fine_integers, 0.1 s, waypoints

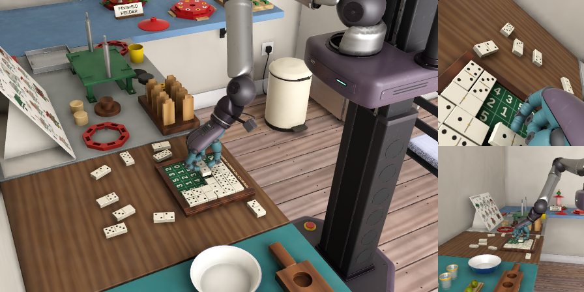R 455 -53 33, 0 0 -100, 100 0 0, 11, tips 18 29 107, 18 64 108, 6 45 63, -10 43 56, -22 42 51. Base. Camera 910 896 869, -38 -72 -58, -89 45 3
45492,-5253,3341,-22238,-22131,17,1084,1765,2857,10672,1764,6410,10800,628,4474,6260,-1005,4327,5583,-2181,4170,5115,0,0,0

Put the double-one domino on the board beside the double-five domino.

45443,-5294,3117,-22257,-22107,9,0,1809,3487,10414,1870,5815,10536,629,4476,6251,-1018,4356,5557,-2123,4104,5127,-38,28,-2
